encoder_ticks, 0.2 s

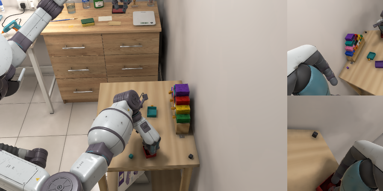R joints 132 34 -93 104 60 -107 118, 796 -119 832, 0 1 -100, 62 -78 0, 1, tips 21 43 153, 24 73 155, 9 54 90. L joints 152 70 -71 87 107 -95 -10, 684 471 1209, 0 0 -100, -81 59 0, 12, tips 21 -36 153, 23 -81 155, 9 -54 93. Torso joints 238. Base. Camera 744 -831 1834, 3 72 -69, 100 -5 -1
3548,2431,984,3236,2736,836,3391,1,21,43,153,24,73,155,9,54,90,3780,2841,1235,3042,3260,970,1930,12,21,-36,153,23,-81,155,9,-54,93,238,0,0,2048

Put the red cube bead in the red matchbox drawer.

3592,2393,925,3191,2819,810,3528,0,21,43,153,24,71,155,9,54,90,3779,2842,1235,3042,3260,970,1929,12,21,-36,153,23,-81,155,8,-54,92,239,0,0,2048
